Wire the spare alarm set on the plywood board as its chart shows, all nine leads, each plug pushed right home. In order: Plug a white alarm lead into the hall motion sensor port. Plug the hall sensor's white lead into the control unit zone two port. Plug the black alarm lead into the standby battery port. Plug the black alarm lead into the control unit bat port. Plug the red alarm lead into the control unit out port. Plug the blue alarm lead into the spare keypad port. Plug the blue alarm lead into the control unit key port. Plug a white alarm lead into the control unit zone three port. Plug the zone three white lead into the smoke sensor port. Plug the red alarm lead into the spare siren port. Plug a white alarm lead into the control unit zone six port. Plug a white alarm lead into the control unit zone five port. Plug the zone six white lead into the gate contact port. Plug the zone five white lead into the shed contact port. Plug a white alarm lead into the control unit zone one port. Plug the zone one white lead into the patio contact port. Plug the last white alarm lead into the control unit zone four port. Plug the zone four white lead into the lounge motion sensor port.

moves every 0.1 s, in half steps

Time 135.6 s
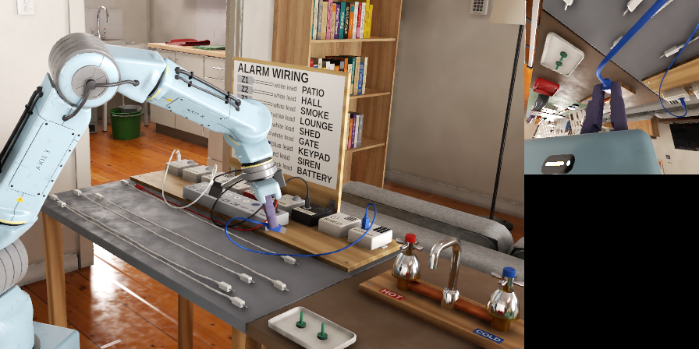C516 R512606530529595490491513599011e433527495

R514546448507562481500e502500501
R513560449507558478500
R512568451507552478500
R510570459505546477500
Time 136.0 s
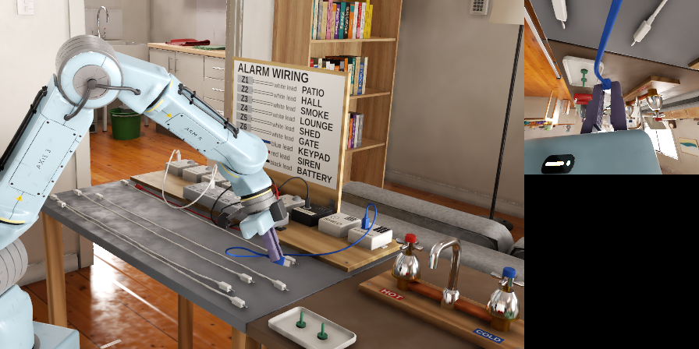C516 R515619520538590481533506594011e434528496

R510570466503536481500
R506566475502526485500
R502558485504518490500
R500548496e527518506
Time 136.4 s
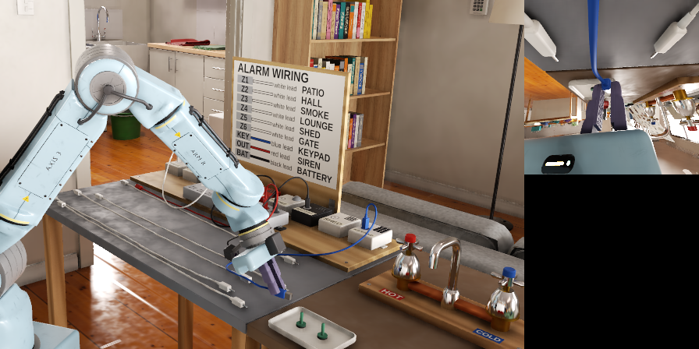C516 R516633515543587475550500587011e440531501

R500538500
R500524500
R499512502
hold
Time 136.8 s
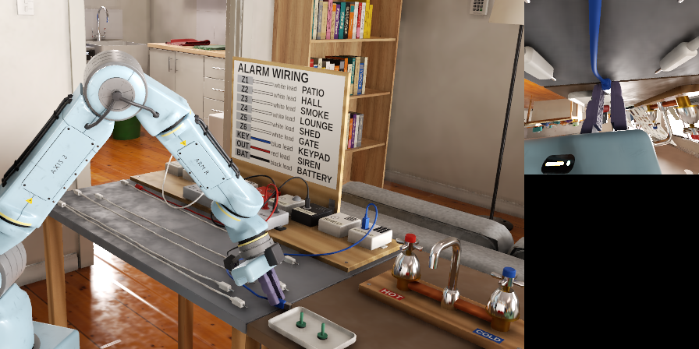C516 R516637515543587475550500587011e443534502

hold
R501504498500500500511
hold
hold
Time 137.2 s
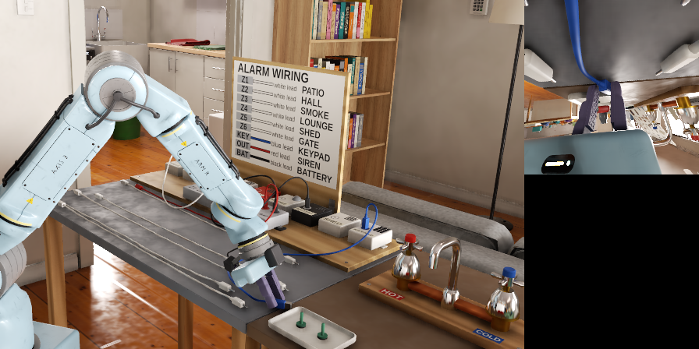C516 R516638515543587475550500587022e443534502

hold
hold
hold
R499494502
R501488503
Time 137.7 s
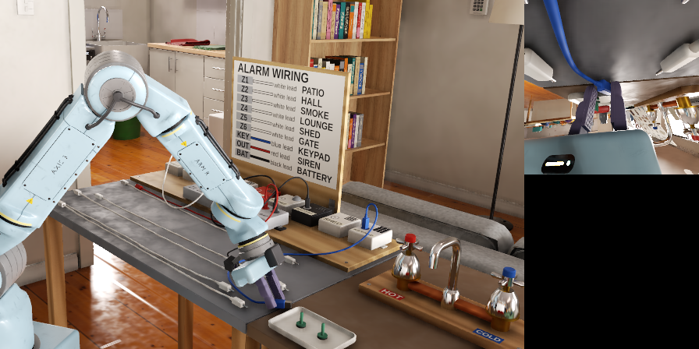C516 R516637515543587475550500587022e443534502

R499478502
R497472501
R493464503
R492460505
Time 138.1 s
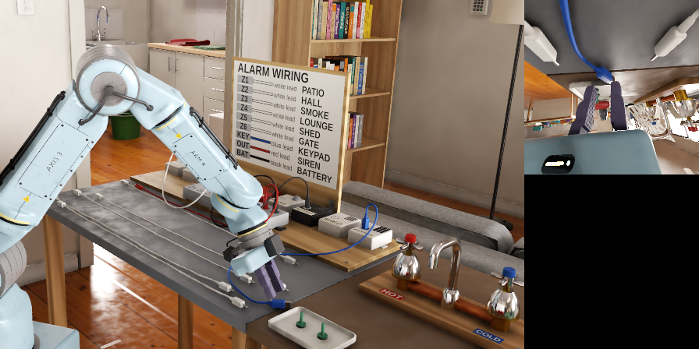C516 R515631515543587475550500587022e439531501

R492460505
R493468503
R494482501
hold
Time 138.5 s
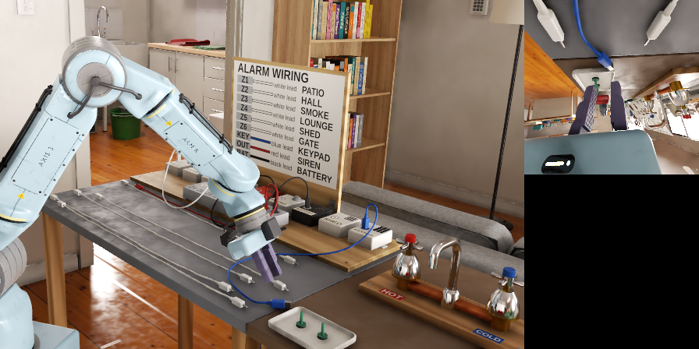C516 R514624516543587475550500587022e435528501

hold
R498502499499486502500
R497504498499470502500
R496504495500464500500
